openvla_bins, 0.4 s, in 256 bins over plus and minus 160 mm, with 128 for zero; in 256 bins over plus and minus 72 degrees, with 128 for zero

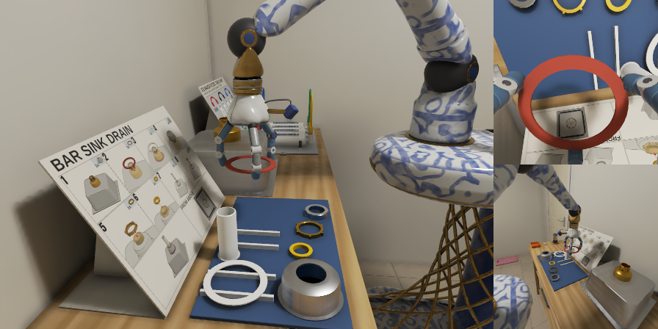R 6 -4 687, 3 94 34, -75 24 -61, 107, tips 0 -65 147, 52 30 146, -52 30 146. Base. Camera 1202, -4 -94 -35

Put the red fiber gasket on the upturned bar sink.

109 70 194 126 80 110 167 128 128 128 128 128 128 128 128 128 128 128 128
